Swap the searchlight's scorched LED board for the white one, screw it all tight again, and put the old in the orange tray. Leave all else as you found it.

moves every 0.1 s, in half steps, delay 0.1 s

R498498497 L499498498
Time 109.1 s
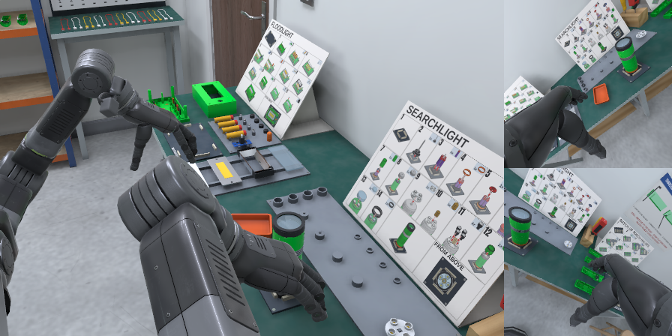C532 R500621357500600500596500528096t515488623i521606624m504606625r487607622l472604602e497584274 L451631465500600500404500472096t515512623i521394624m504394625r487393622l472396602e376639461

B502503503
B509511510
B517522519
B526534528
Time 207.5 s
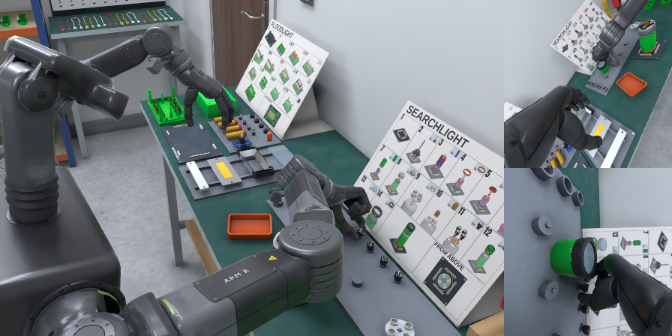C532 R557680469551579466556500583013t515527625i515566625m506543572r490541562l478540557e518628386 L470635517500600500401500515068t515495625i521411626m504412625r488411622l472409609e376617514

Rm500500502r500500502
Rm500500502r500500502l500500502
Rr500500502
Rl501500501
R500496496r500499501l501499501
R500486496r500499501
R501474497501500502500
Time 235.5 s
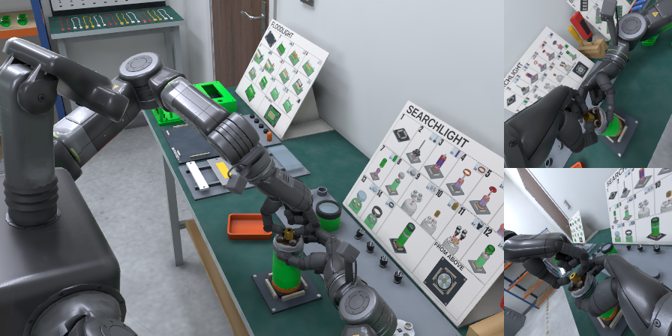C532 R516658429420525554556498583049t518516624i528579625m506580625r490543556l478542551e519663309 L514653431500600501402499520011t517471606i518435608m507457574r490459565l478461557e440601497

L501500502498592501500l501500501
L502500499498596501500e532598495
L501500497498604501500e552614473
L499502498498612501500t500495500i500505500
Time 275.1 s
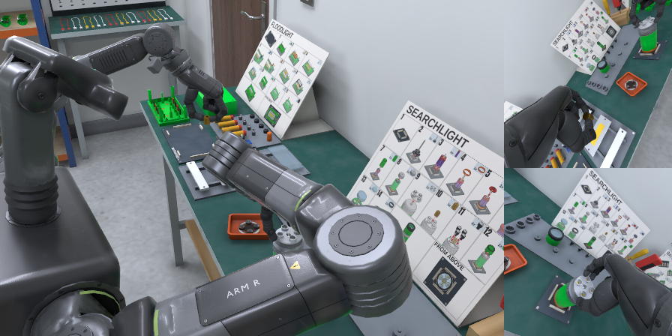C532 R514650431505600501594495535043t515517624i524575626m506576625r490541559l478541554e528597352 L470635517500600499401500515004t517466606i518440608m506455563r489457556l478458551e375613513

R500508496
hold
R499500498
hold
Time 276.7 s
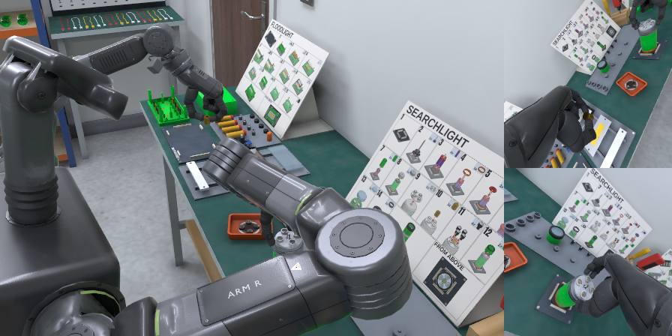C532 R514652431505600501593495535056t515511624i524583625m506582625r490541560l478540555e528598353 L470635517500600499401500515004t517466606i518440608m506455563r489457556l478458551e375613513

Rr500500504l500500502
hold
Rr500500502l500500502
hold
Rl501499502
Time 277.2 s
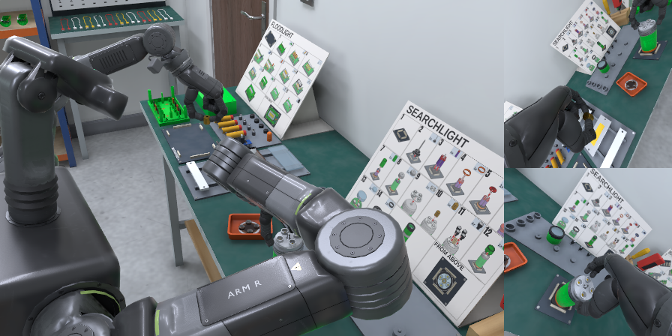C532 R514652431505600501593495535057t515511624i524583625m506583625r490540566l478540558e528598352 L470635517500600500401500515004t517466606i518440608m506455563r489457556l478458551e375613513

R499490498
R498480497
R501468497
R501464497499500503500
R501464497499500505500
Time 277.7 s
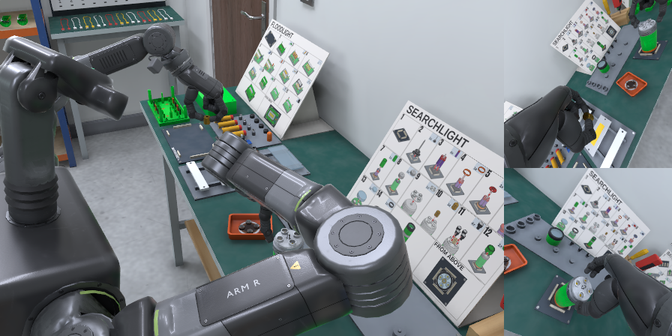C532 R514648431505600501593495535057t515511624i524583625m506583625r490540566l479539559e527595352 L470635517500600499401500515004t517466606i518440608m506455563r489457556l478458551e375613513

R501468497497500507500
R501476497499500505500
R501482497e495488499
R499490498499500503500
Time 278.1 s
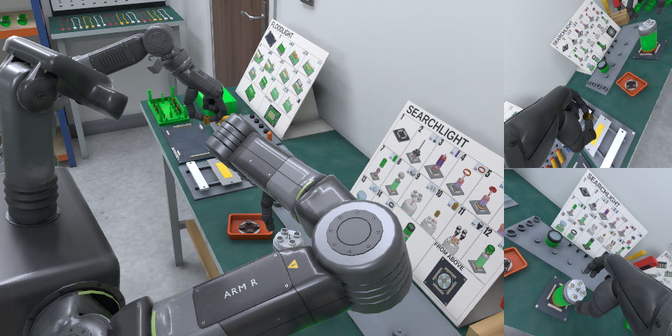C532 R514643431501600500594499535057t515511624i524583625m506583625r490540566l479539559e527594351 L470635517500600499401500515004t517466606i518440608m506455563r489457556l478458551e375613513

R499494498
hold
hold
R515494486t500496500i500504500m500504500
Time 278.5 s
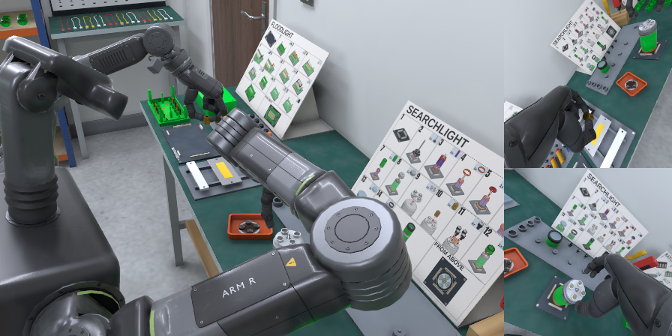C532 R514642431500600500594500535057t515511624i524583625m506583625r490540566l479539559e526593351 L470635517500600499401500515004t517466606i518440608m506455563r489457556l478458551e375613513

R529490475503498501500t500495500i500505500m500505500
R542488465515492510500
R545490463530486522500
R545494463538482531500
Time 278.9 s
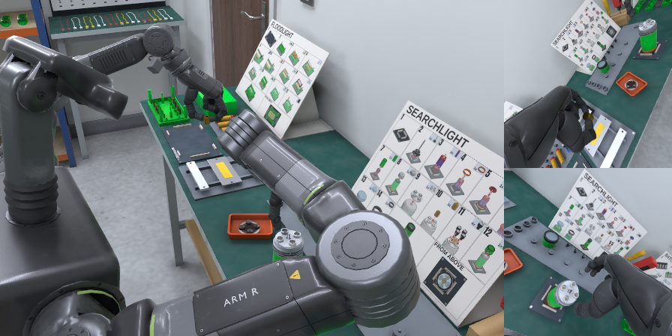C532 R520640427495600506592502539066t515506624i524588625m506588625r490540566l479539559e529598336 L470635518500600499401500515004t517466606i518440608m506455563r489457556l478458551e375613513

R540498466540480532500
R534506472543478532500
R529514475543478532500 L498498497
R524524481541480533500 L506498482500496500500
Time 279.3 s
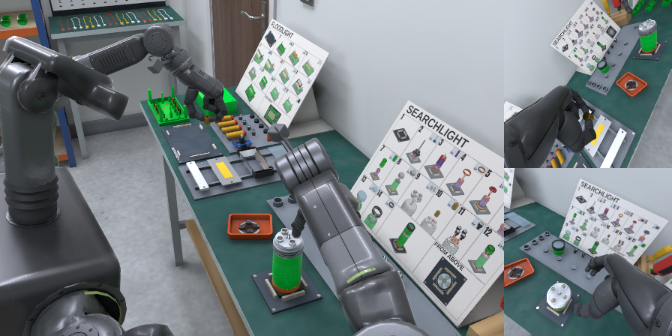C532 R527640422470590531584510553067t515506624i524588625m506588625r490540566l479539559e529613314 L470635517500600500401500515004t517466606i518440608m506455563r489457556l478458551e375613513

R517532485541480533500 L516498465502492499500
R511536491541480533500 L524498448502484499500
R506538494543480532500 L530498435500478500500e519480500
R497538499543480532500 L538498421500470500500e531470500
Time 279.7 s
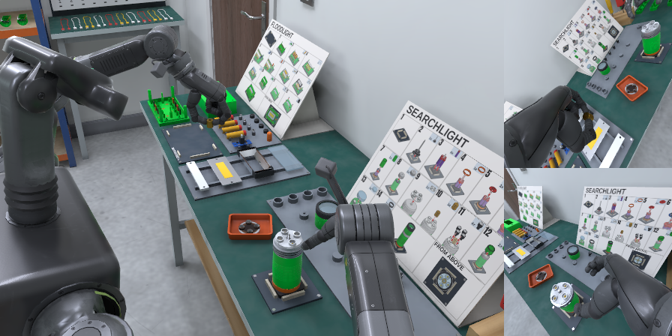C532 R529646420446570547573511568067t515506624i524588625m506588625r490540566l479539559e526627303 L474635510500600500400500507004t517466606i518440608m506455563r489457556l478458551e377611513

R492542502543480532500 L544498407500460500500e545464501
R483538510543480532500 L548500398500452500500e564454498
R474536518540480532500 L550498394500444500500
R458530528531484523500e489588528 L550500394499440498500
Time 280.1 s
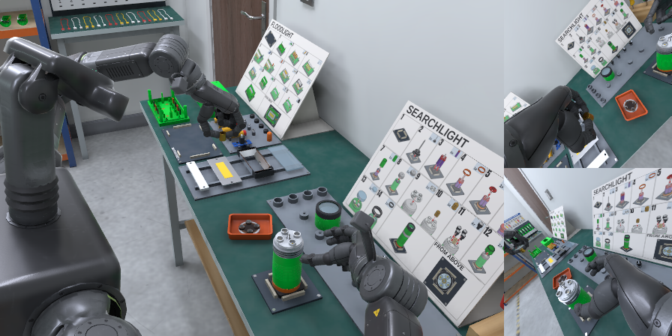C532 R526653422426539555561504579067t515506624i524588625m506588625r490540566l479539559e523643302 L483636492499600500402499479004t517466606i518440608m506455563r489457556l478458551e389602512

R450524533518492515500e490576530 L550500394499438498500
R452514529509496506500 L550500394499438498500
R464508522 L550500394500436500500
R478502514 L552498396500436500500e645434412
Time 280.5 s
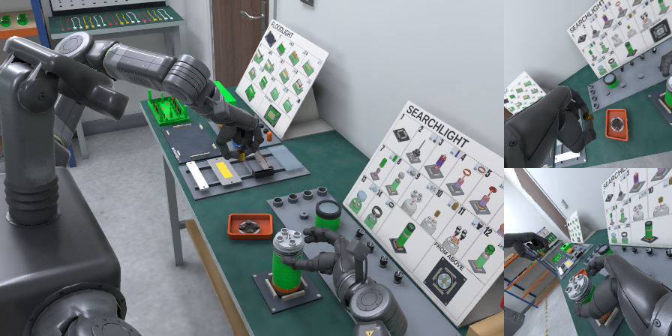C532 R518657428420526554556500583067t515506624i524588625m506588625r490540566l479539559e522653307 L494636471500600500420500440004t517466606i518440608m506455563r489457556l478458551e415588504

R484502508 L550498394500436500500e638440395
R492500502 L549500393500440500500e629456384
L549502395499444498500e616476383
L550506397499450498500e603490381
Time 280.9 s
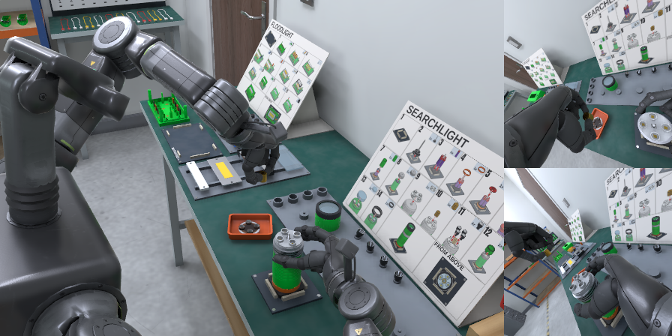C532 R515658429420526554556500583067t515506624i524588625m506588625r490540566l479539559e522653307 L504636450499600500452500412004t517466606i518440608m506455563r489457556l478458551e441578482

L547514404500456500500
L532532429500466500500
L518550456499474498500e555540452
L506550482499484498500e539550488
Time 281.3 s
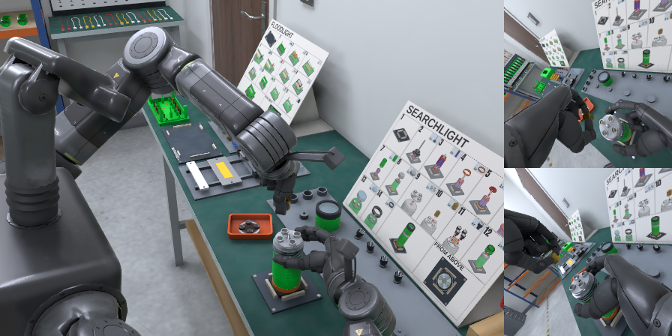C532 R516658429420526554556500583067t515506624i524588625m506588625r490540566l479539559e522653308 L513641432499600500480500402004t517466606i518440608m506455563r489457556l478458551e456582464

L500538496e526548508
L498520501e516532507
L497510502
hold
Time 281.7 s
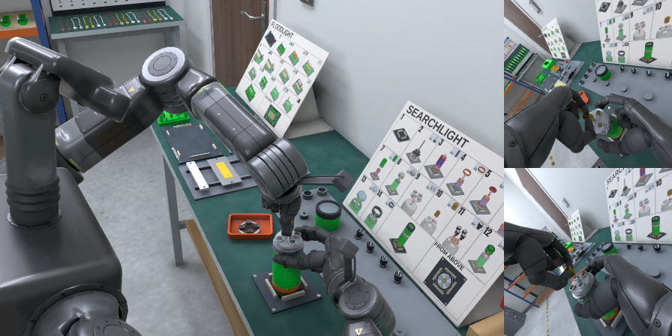C532 R515658430420526554556500583067t515506624i524588625m506588625r490540566l479539559e522653308 L514648431500600500484500401004t517466606i518440608m506455563r489457556l478458551e460588466

hold
hold
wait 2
R497498502
R496498505 L495498503
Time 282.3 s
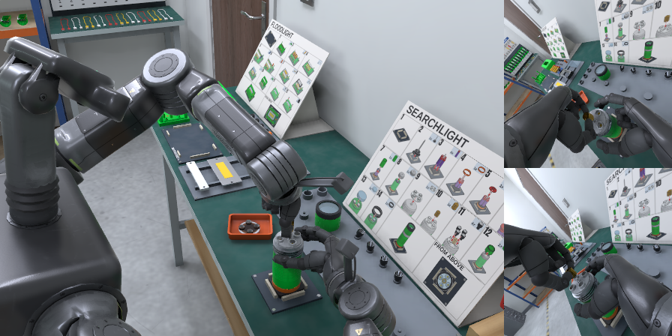C532 R515658429420526554556500583067t515506624i524588625m506588625r490540566l479539559e522653308 L514649431500600500484500401004t517466606i518440608m506455563r489457556l478458551e460588466

hold
hold
hold
hold
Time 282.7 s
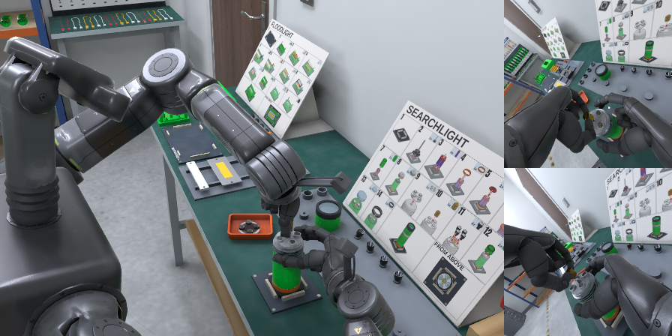C532 R515658430420526554556500583067t515506624i524588625m506588625r490540566l479539559e522653308 L514649432500600500484500401004t517466606i518440608m506455563r489457556l478458551e460588466

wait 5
L497500499
L497506499
L496510500
L497512502
L498510501
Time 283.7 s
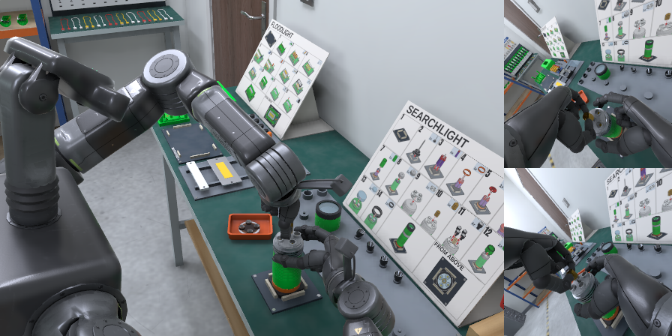C532 R515658430420526554556500583067t515506624i524588625m506588625r490540566l479539559e522653308 L513651431500600500484500401004t517466606i518440608m506455563r489457556l478458551e460589466

L497508499
L498496501
L498496501
hold
